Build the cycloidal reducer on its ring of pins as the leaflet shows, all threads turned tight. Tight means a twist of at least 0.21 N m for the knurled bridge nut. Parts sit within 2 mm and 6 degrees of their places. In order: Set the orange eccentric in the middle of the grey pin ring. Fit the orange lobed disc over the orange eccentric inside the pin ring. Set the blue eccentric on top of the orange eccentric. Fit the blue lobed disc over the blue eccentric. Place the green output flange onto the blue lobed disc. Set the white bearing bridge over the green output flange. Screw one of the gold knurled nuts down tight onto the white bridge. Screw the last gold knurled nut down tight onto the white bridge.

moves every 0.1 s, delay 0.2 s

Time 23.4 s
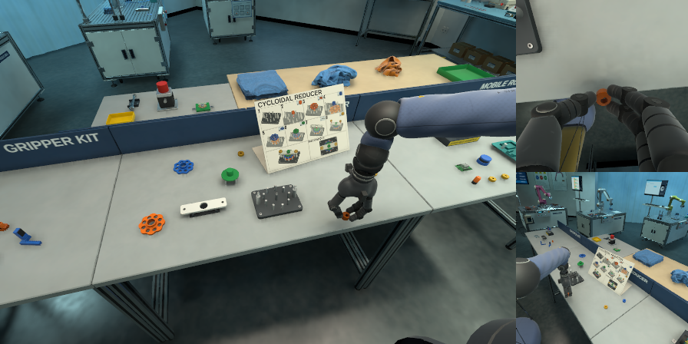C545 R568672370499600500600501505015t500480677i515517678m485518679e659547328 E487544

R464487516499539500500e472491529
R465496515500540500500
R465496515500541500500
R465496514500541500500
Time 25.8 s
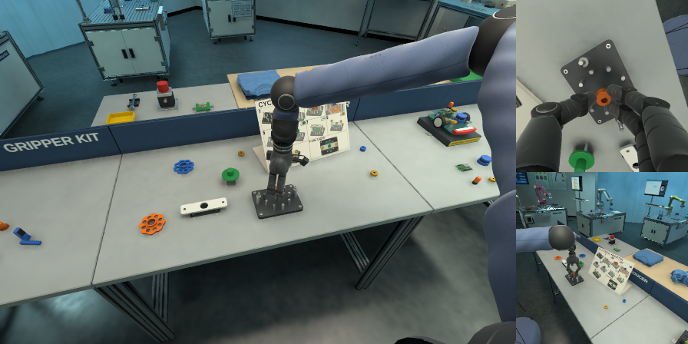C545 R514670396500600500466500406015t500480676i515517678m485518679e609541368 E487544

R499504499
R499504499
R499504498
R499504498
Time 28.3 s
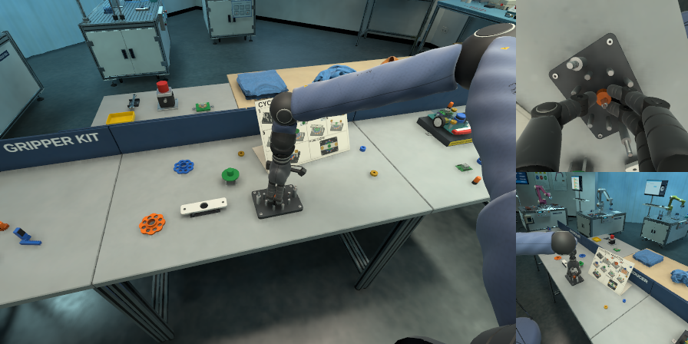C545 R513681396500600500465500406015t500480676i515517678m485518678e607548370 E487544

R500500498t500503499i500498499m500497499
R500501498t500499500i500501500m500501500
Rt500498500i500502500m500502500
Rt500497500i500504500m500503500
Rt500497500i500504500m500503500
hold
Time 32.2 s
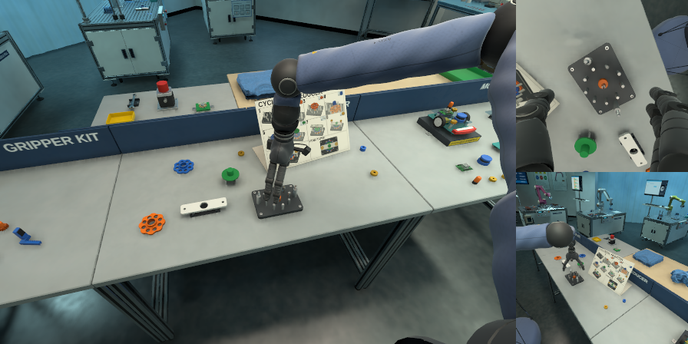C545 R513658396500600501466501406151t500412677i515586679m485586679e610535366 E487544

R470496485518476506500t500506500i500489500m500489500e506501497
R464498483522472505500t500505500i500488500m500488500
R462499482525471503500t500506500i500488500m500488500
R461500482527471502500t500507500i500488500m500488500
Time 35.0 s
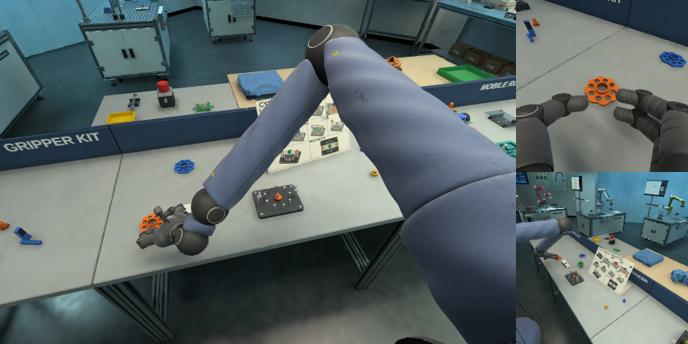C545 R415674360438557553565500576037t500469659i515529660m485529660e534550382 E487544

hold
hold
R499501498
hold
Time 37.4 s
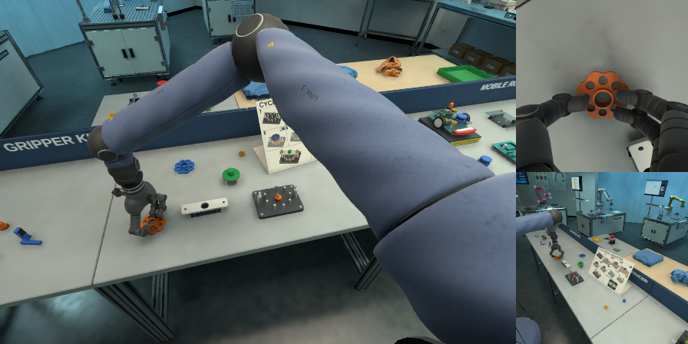C545 R403687370500600500524500597037t500469659i515529660m485529660e497544371 E487544

hold
R500499499
hold
R501498500
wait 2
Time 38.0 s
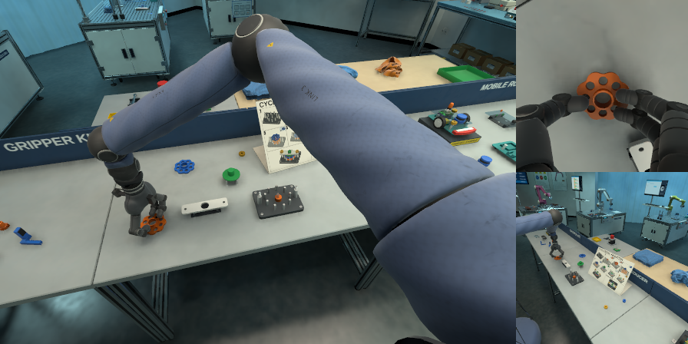C545 R403687371500600500524500597037t500469659i515529660m485529660e497544372 E487544

hold
R500500499t500505500i500495500m500495500
R500501499
Ri500495500m500495500
Rt500503500i500495500m500495500
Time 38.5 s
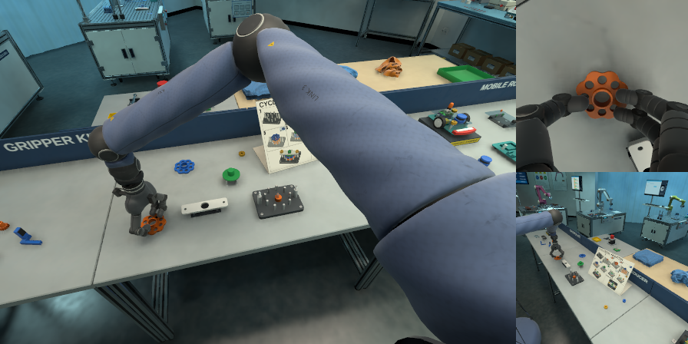C545 R403687371500600500524500597035t500470659i515528660m485528660e497544372 E487544

Ri500495500m500495500
Rt500503500i500495500m500495500
Rt500498500i500500499m500495500
Ri500500499m500495500
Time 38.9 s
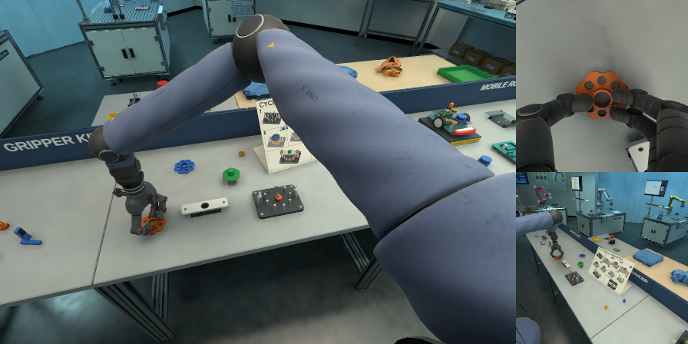C545 R403687371500600500524500597025t500475659i515522660m485521660e497545372 E487544

Rt500502499i500498499m500499500
Rt500506497i500495498m500498498
Rt500507497m500498498
Rt500507497i500494498m500497498
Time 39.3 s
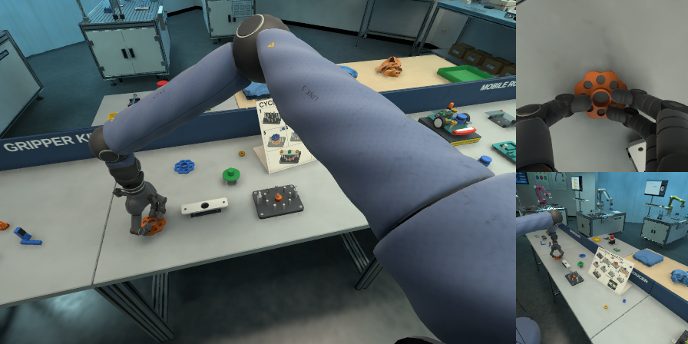C545 R403687371500600500524500597023t500473659i515522660m485517660e497545372 E487544

Ri500493498m500496498
R500497500
R500489499
R500478499i500493497
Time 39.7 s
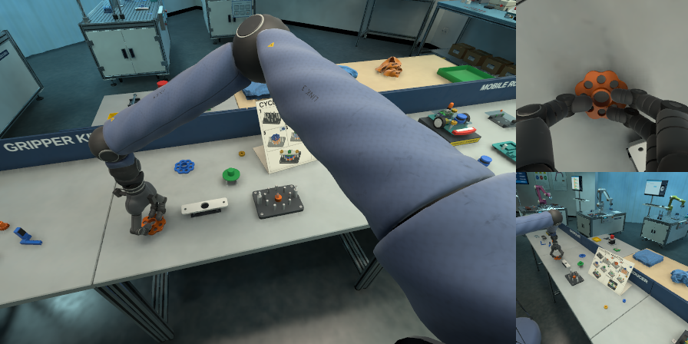C545 R403687371500600500524500597023t500474659i515522660m485517660e497545372 E487544

R500466499
R503459500
R517458503499501500500t500507496
R534460507499503500500t500508496i500492496
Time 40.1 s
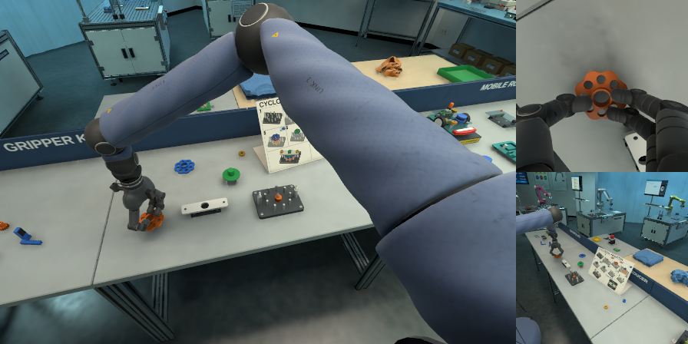C545 R404679371500600500524500597022t500474659i515522661m485517660e499539372 E487544

R549473510500505500500t500509496i500491496m500495498
R557487512500506499500t500510495i500491495
R561495513499507499500
R560497513499506499500
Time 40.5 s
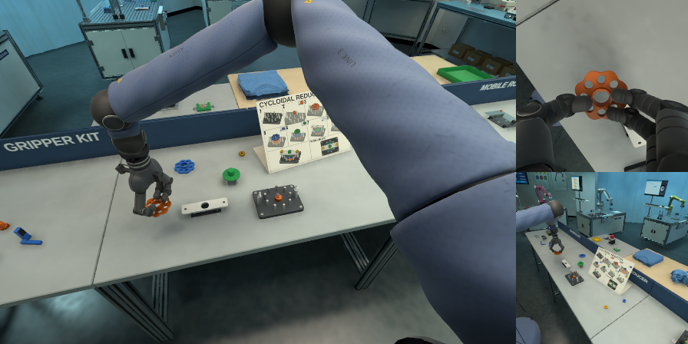C545 R416664374499600501528500596022t500474659i515522661m485517660e514528375 E487544

R560498513500506499500t500508496i500492496m500496498
R559498512500506499500t500509496i500491496m500495498e554495503
R559498512500506500500t500507496i500493496m500497498
R559497513500506500500
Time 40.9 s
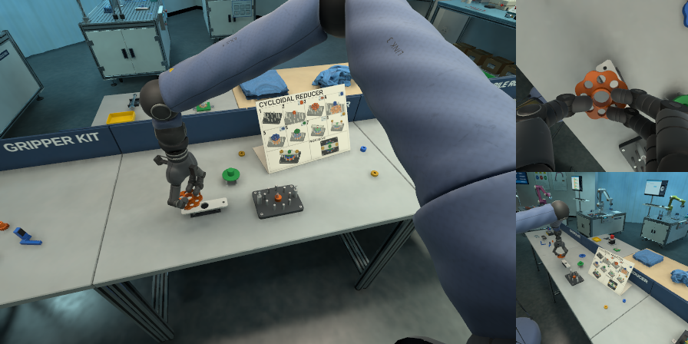C545 R442662379500600500537500593022t500475659i515522661m485517660e538525378 E487544

R559497513499506499500
R559497512499506499500t500507497m500497499
R560498512500507499500e555499492
R560498513500507499500e555497489
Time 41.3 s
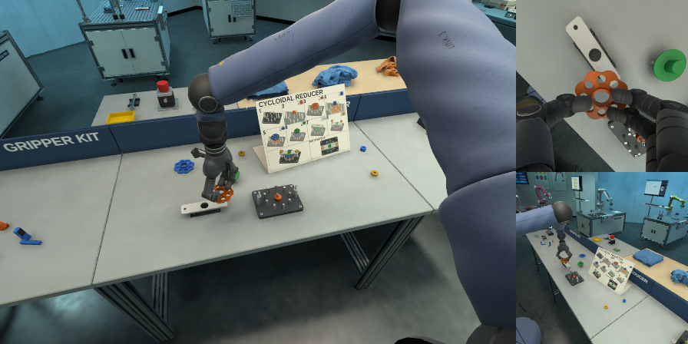C545 R467661385499600500545500589022t500475659i515522660m485517660e563523378 E487544

R558499513500506499500i500492496e552501488
R557503512500505499500e549505487
R550511510500504499500e541508489
R540518508500503500500e530513492
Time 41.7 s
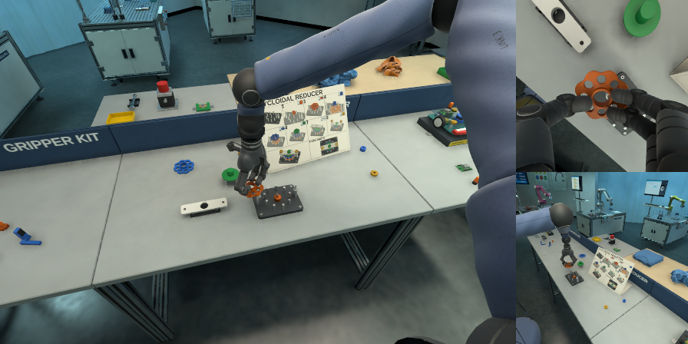C545 R493661391499600500553501585022t500475659i515522660m485517660e586523373 E487544

R527522506
R518523503501501499500
R510517501
R504509500t500507496
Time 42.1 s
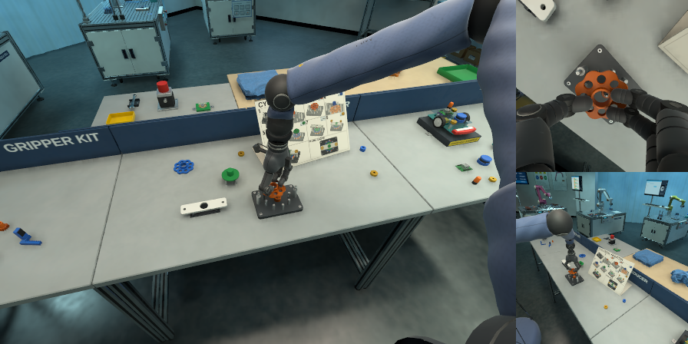C545 R510669395499600499557501582022t500475659i515522660m485517660e600527369 E487544

R502503499
hold
hold
hold
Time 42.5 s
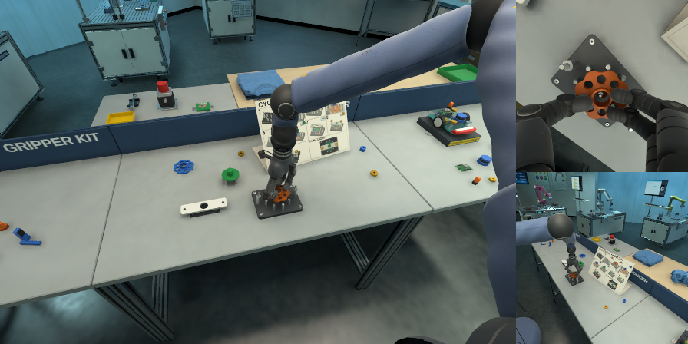C545 R514674395500600500557500582022t500475659i515522660m485517660e602530369 E487544

hold
hold
R498498499
R497498499
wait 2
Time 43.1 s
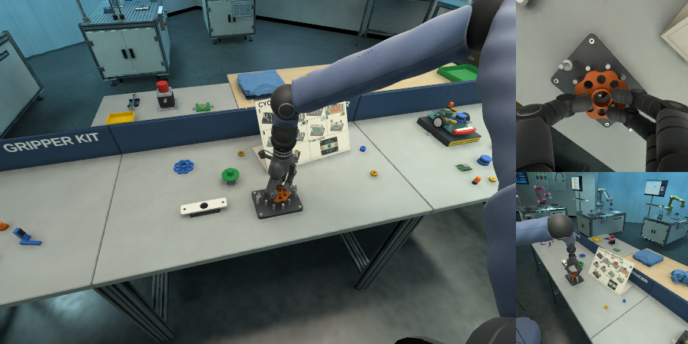C545 R514674396500600500557500582022t500475659i515522660m485517660e602530369 E487544

hold
R501499498
R502500498500502500500
R502501498
R501502498
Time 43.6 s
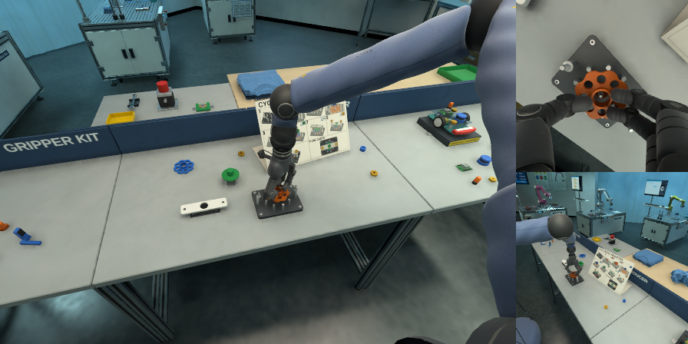C545 R514674395500600500557500582022t500475659i515522660m485517660e602530369 E487544

R499503499
R499504499
R499504499
R499504499
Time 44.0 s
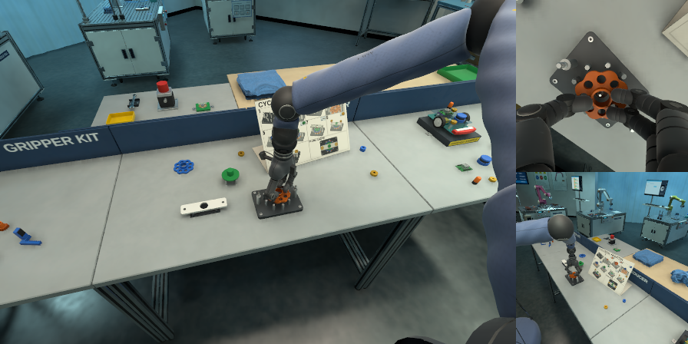C545 R514676395500600500559500581022t500475659i515522660m485517660e602531369 E487544

R499503499
R500504498
R500504498
R500504499
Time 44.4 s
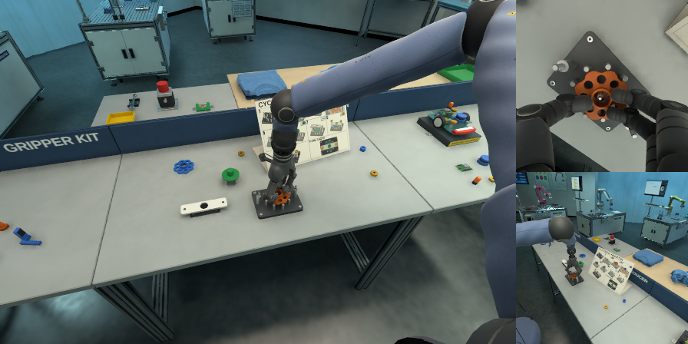C545 R514678395500600500559500581022t500475659i515522660m485517660e602533370 E487544

R500504499m500498500
R500504499
R500504499t500508496i500491495m500498499
R499503499
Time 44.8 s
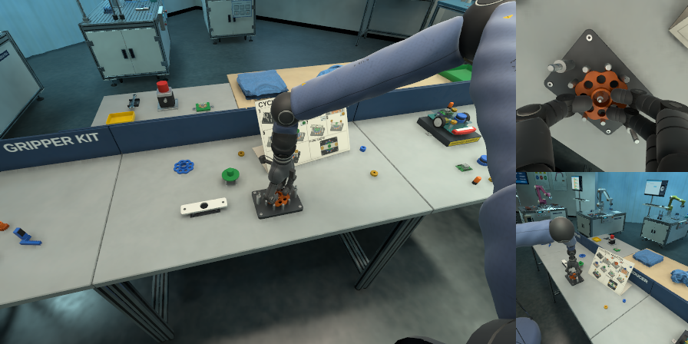C545 R514680395500600500559500581022t500474659i515522660m485517660e601534370 E487544

R500504498t500509495m500497499
R500505498t500510495i500490495
R500498499
hold
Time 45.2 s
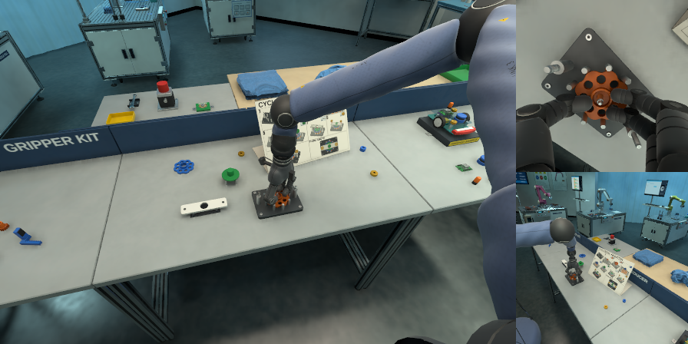C545 R514682396500600500559500581022t500474659i515522660m485517660e601535371 E487544

hold
hold
hold
hold
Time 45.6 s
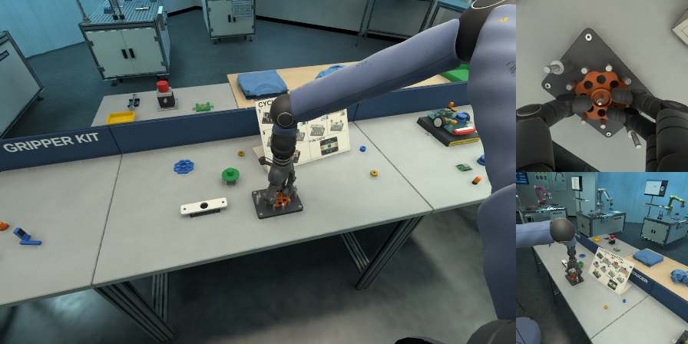C545 R514682395500600500559500581022t500474659i515522660m485517660e601535371 E487544

R501500498t500507496i500493496m500498499
Rt500502499i500498499m500499500
Rt500499500i500501500m500501500
Rt500497500i500503500m500503500
Rt500496500i500504500m500504500
R500499498t500496500i500503500m500505501
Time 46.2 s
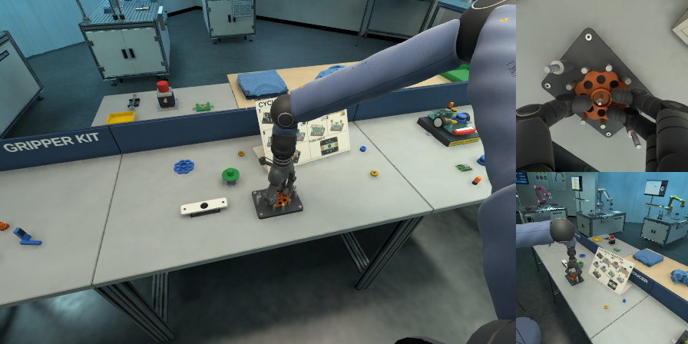C545 R514682395500600500559500581023t500474659i515522660m485517660e601535371 E487544

R500498498500501500500m500505501
R500495498t500497500m500505501
R500486498m500505501
R500476498t500501500
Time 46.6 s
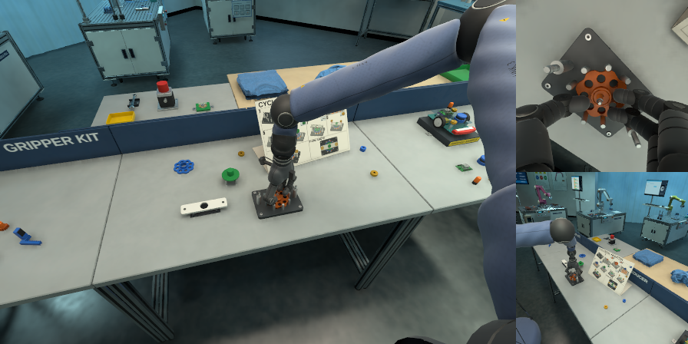C545 R514682395500600500559500580029t500470659i515525660m485519659e601535371 E487544

R499466499t500503500m500504501
R498460499m500502500
R498459499t500503500e507477492
R499466498e505480493
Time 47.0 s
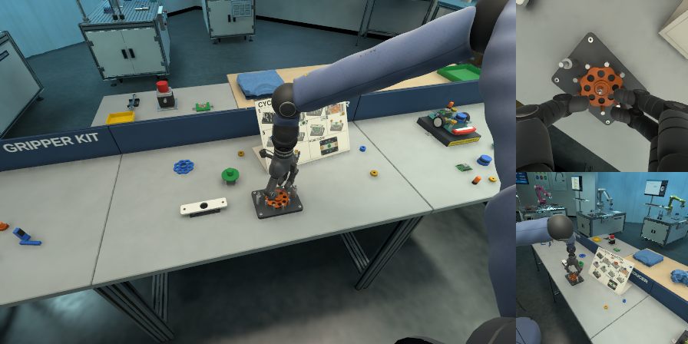C545 R514671395500600500560500580031t500471659i515525660m485524660e603531369 E487544

R500479499
hold
R499499499
hold
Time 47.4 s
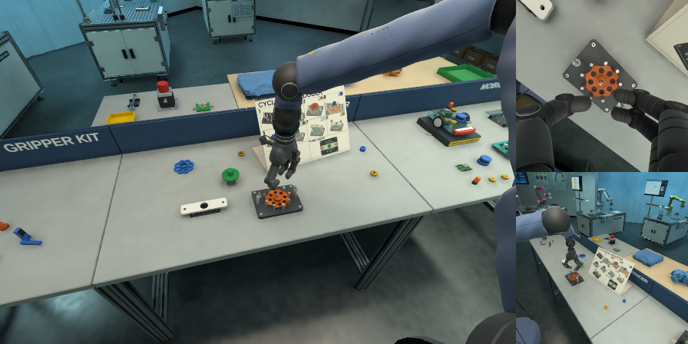C545 R514659395500600500560500580029t500473659i515525660m485525660e606522366 E487544

hold
Rt500493507i500508507m500508507
R499498499t500474518i500528518m500528518
Rt500450519i500550519m500551519
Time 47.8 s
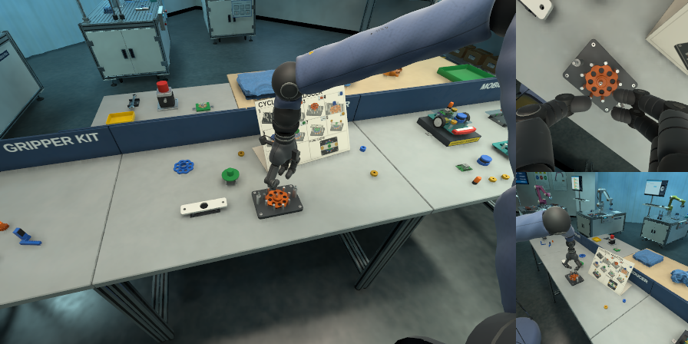C545 R514660395500600500560500580029t500473659i515525660m485525660e605522366 E487544

Rt500445510i500555510m500556510
Rt500461501
Rt500480497
Ri500507499m500506499
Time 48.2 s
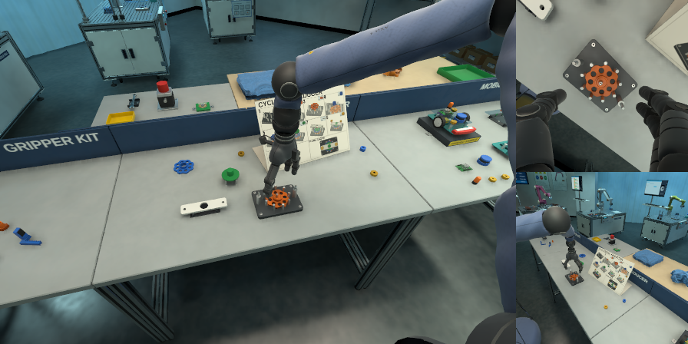C545 R514660395500600500559500580136t500421679i515579680m485579680e605522366 E487544

Rt500497499
R500497499t500504500i500496500m500496500
R503491500503501500500t500512500i500488500m500488500
R508485503506503500500t500512500
R518486509514507501500t500510499i500490499m500490499
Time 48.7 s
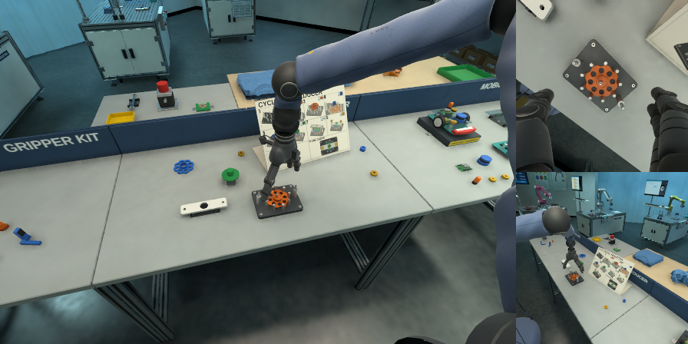C545 R514659395500600500560500580152t500409677i515590679m485590678e605522366 E487544

R529492515521510502500t500507499i500490499m500490499e540512482
R536497518526512503500t500506500i500489500m500489500e549526479
R539499520528513504500t500506500i500488500m500488500
R541500522530513505500t500507500i500488500m500488500
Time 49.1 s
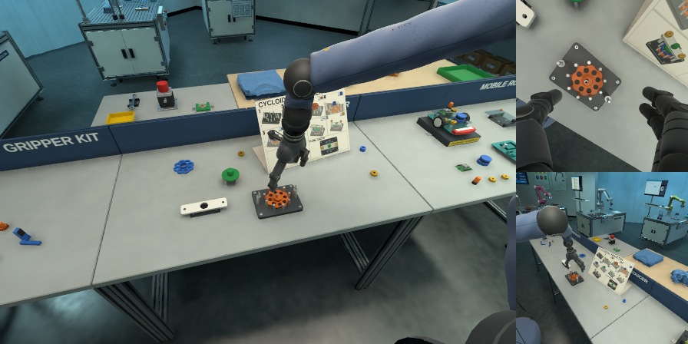C545 R522655400500598519567486573129t500423677i515574678m485575678e616522360 E487544

R545501525532514508500t500507500i500488500m500488500
R548504527530515509500t500507500i500488500m500488500e557541461
R551507527525514509500t500508500i500488500m500488500e556542457
R550509528520513509500t500509500i500488500m500488500e551537456
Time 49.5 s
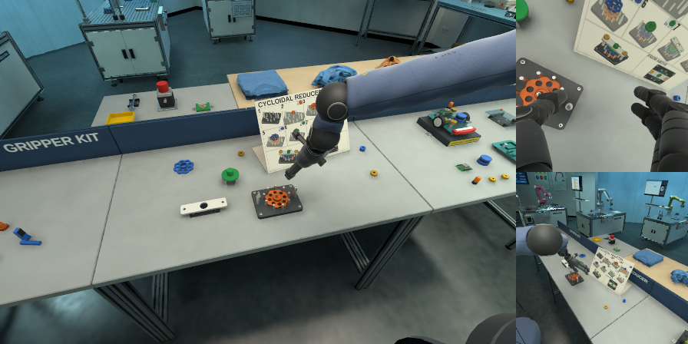C545 R539655411499582557581467549106t500431677i515560678m485560678e636533350 E487544

R551512528514514509500t500509500i500488500m500488500
R551513530509514509500t500510500i500488500m500488500
R550516531506513508500t500509500i500488500m500488500
R550516531505513508500t500510500i500488500m500488500e516515482
